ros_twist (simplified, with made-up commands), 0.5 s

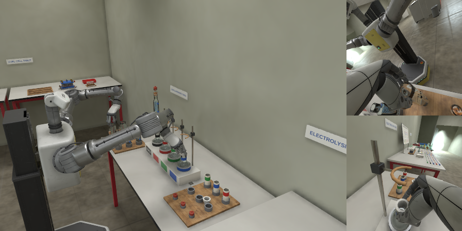R 702 -190 171, 47 -2 -88, -3 -100 1, 21, tips 14 23 134, 17 72 135, 7 48 68, -11 46 60. L 459 466 173, 0 0 -100, 73 68 0, 39, tips 14 -21 134, 26 -75 136, 7 -77 135, -11 -43 71. Base. Camera 13 -1412 924, 43 83 -35, 89 -46 -2

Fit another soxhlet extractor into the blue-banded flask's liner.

right_twist: {linear: {x: -0.001, y: -0.001, z: -0.013}, angular: {x: 0.00, y: 0.00, z: 0.00}}
right_gripper: {position: 0.005}
right_thumb: {thumb_x: 0.000, thumb_y: 0.000, thumb_z: 0.000}
right_index: {index_x: 0.000, index_y: 0.000, index_z: 0.000}
right_middle: {middle_x: 0.000, middle_y: 0.000, middle_z: 0.000}
right_ring: {ring_x: 0.000, ring_y: 0.000, ring_z: 0.000}
left_twist: {linear: {x: 0.000, y: 0.000, z: 0.000}, angular: {x: 0.00, y: 0.00, z: 0.00}}
left_gripper: {position: 0.022}
left_thumb: {thumb_x: 0.003, thumb_y: -0.029, thumb_z: -0.007}
left_index: {index_x: 0.000, index_y: 0.017, index_z: -0.003}
left_middle: {middle_x: 0.000, middle_y: 0.017, middle_z: -0.006}
left_ring: {ring_x: 0.000, ring_y: 0.000, ring_z: -0.010}
cmd_vel: {linear: {x: 0.000, y: 0.000}, angular: {z: 0.000}}
